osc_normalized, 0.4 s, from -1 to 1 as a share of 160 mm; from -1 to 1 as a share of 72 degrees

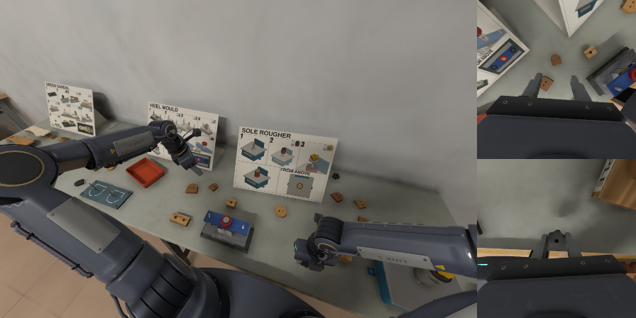R 274 -140 59, 0 0 -100, 12 -99 0, 34. L 456 335 178, 24 -25 -94, -72 -70 0, 58. Base. Camera 49 25 711, 67 21 -71, 30 -95 0

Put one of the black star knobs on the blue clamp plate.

[0.031, 0.235, 0.136, -0.004, -0.001, 0.228, 1.00, 0.002, 0.001, -0.001, 0.000, 0.000, 0.000, -0.05, 0.000, 0.000, 0.000]
